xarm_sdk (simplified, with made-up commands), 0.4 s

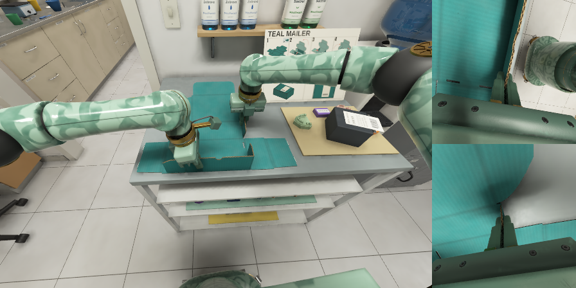R 622 -176 54, 11 -2 -99, -9 -100 1, 2. L 458 5 52, -3 -22 -98, -100 10 1, 3. Base. Head -8 50. Camera 192 -11 454, 64 -9 -77, -14 -99 0
right.set_servo_cartesian([621.9, -176.3, 53.6, 179.5, -6.5, -5.2])
right.set_gripper_position(19)
left.set_servo_cartesian([457.6, 4.6, 51.7, 179.6, -12.8, -95.4])
left.set_gripper_position(21)
base.move(0.0, 0.0, 0.0)
head.move(-8.0, 49.9)

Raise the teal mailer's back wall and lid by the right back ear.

right.set_servo_cartesian([605.4, -174.9, 64.4, 179.5, -23.1, -4.7])
right.set_gripper_position(0)
left.set_servo_cartesian([456.8, 4.7, 47.7, 179.1, -12.6, -95.4])
left.set_gripper_position(2)
head.move(-7.9, 49.9)
